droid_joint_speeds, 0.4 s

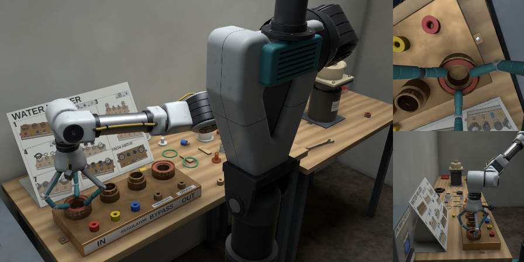R joints 47 -9 -76 79 43 -98 45, 458 216 53, 0 0 -100, 84 54 0, 42, tips 0 -28 167, 24 14 166, -24 14 166. Torso joints 500. Base. Camera -439 560 787, 67 -58 -47, -65 -76 1

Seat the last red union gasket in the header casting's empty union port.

[0.02, 0.00, -0.04, -0.04, 0.03, 0.04, 0.00, 0.76, 0.000, 0.003, -0.002, -0.007, -0.002, -0.001, 0.007, -0.003, -0.003, 0.000, 0.000, 0.000, 0.000]
